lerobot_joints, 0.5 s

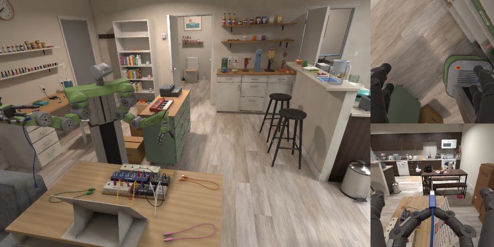R joints 59 80 34 16 138 -130 86, 555 -513 1408, 74 66 -13, 67 -75 0, 126, tips 18 -84 143, 18 82 143, -18 9 145, -18 -9 145. L joints 34 -38 91 65 73 -163 130, 363 384 854, 0 0 -100, 0 -100 0, 126, tips 18 74 147, 18 -74 147, -18 -74 147, -18 74 147. Torso joints 614. Base. Camera 1777 -420 1775, -73 53 -43, 60 80 -4
{"right_j1.pos": 59.1, "right_j2.pos": 80.0, "right_j3.pos": 34.4, "right_j4.pos": 16.2, "right_j5.pos": 138.0, "right_j6.pos": -129.5, "right_j7.pos": 86.4, "right_grip.pos": 100, "right_thumb_x.pos": 18.2, "right_thumb_y.pos": -83.6, "right_thumb_z.pos": 142.7, "right_index_x.pos": 18.4, "right_index_y.pos": 82.5, "right_index_z.pos": 142.9, "right_middle_x.pos": -18.4, "right_middle_y.pos": 9.3, "right_middle_z.pos": 145.4, "right_ring_x.pos": -18.4, "right_ring_y.pos": -8.5, "right_ring_z.pos": 144.8, "left_j1.pos": 33.7, "left_j2.pos": -38.3, "left_j3.pos": 90.9, "left_j4.pos": 65.2, "left_j5.pos": 73.4, "left_j6.pos": -163.1, "left_j7.pos": 129.7, "left_grip.pos": 100, "left_thumb_x.pos": 18.4, "left_thumb_y.pos": 74.0, "left_thumb_z.pos": 146.6, "left_index_x.pos": 18.4, "left_index_y.pos": -74.1, "left_index_z.pos": 146.5, "left_middle_x.pos": -18.4, "left_middle_y.pos": -74.1, "left_middle_z.pos": 146.5, "left_ring_x.pos": -18.4, "left_ring_y.pos": 74.1, "left_ring_z.pos": 146.5, "t1.pos": 613.9, "forward.pos": 0.0, "left.pos": 0.0, "turn_left.pos": 0.0}

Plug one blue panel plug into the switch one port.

{"right_j1.pos": 58.3, "right_j2.pos": 65.1, "right_j3.pos": 43.9, "right_j4.pos": 22.2, "right_j5.pos": 137.4, "right_j6.pos": -129.2, "right_j7.pos": 86.5, "right_grip.pos": 100, "right_thumb_x.pos": 18.2, "right_thumb_y.pos": -83.0, "right_thumb_z.pos": 142.6, "right_index_x.pos": 18.4, "right_index_y.pos": 82.5, "right_index_z.pos": 142.8, "right_middle_x.pos": -18.4, "right_middle_y.pos": -3.8, "right_middle_z.pos": 139.5, "right_ring_x.pos": -18.4, "right_ring_y.pos": 3.5, "right_ring_z.pos": 138.9, "left_j1.pos": 33.7, "left_j2.pos": -38.2, "left_j3.pos": 90.9, "left_j4.pos": 65.2, "left_j5.pos": 73.4, "left_j6.pos": -163.1, "left_j7.pos": 129.7, "left_grip.pos": 100, "left_thumb_x.pos": 18.4, "left_thumb_y.pos": 74.0, "left_thumb_z.pos": 146.6, "left_index_x.pos": 18.4, "left_index_y.pos": -74.1, "left_index_z.pos": 146.5, "left_middle_x.pos": -18.4, "left_middle_y.pos": -74.1, "left_middle_z.pos": 146.5, "left_ring_x.pos": -18.4, "left_ring_y.pos": 74.1, "left_ring_z.pos": 146.5, "t1.pos": 613.9, "forward.pos": 0.0, "left.pos": 0.0, "turn_left.pos": 0.0}
